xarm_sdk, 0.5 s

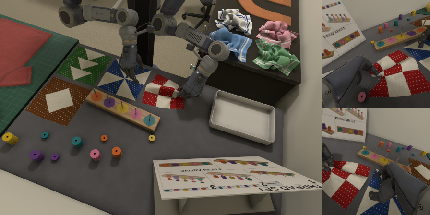R 391 9 52, 14 38 -91, 94 -34 0, 30, tips 15 15 124, 15 78 125, 6 43 74, -10 40 66, -21 40 59. L 456 188 29, -13 -35 -93, -94 34 0, 0, tips 16 -39 123, 17 -53 124, 7 -45 63, -10 -43 56, -22 -42 51. Base. Camera 932 43 740, -49 8 -87, 0 100 9
right.set_servo_cartesian([390.6, 9.2, 52.4, 180.0, -24.1, 70.1])
right.set_gripper_position(269)
right.move_thumb(14.6, 15.1, 124.0)
right.move_index(15.1, 77.7, 124.8)
right.move_middle(6.0, 43.4, 74.3)
right.move_ring(-9.6, 40.0, 65.8)
right.move_little(-21.4, 39.5, 59.4)
left.set_servo_cartesian([455.9, 187.8, 29.3, -179.9, -21.7, -110.0])
left.set_gripper_position(0)
left.move_thumb(15.8, -39.4, 123.3)
left.move_index(16.9, -53.2, 124.1)
left.move_middle(6.6, -44.8, 62.7)
left.move_ring(-9.7, -42.5, 56.1)
left.move_little(-22.0, -41.9, 51.0)
base.move(0.0, 0.0, 0.0)

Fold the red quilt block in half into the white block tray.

right.set_servo_cartesian([398.8, 26.9, 51.6, 180.1, -21.3, 70.0])
right.set_gripper_position(272)
right.move_thumb(14.5, 14.9, 124.0)
right.move_index(15.2, 78.1, 125.3)
right.move_middle(6.0, 43.5, 73.9)
right.move_ring(-9.6, 40.0, 65.4)
right.move_little(-21.3, 39.6, 59.5)
left.set_servo_cartesian([455.6, 187.4, 29.4, -180.1, -23.6, -109.5])
left.move_thumb(18.8, -67.8, 109.1)
left.move_index(21.7, -27.0, 109.8)
left.move_middle(6.5, -44.8, 63.1)
left.move_ring(-9.8, -42.7, 56.0)
left.move_little(-21.7, -41.9, 50.9)
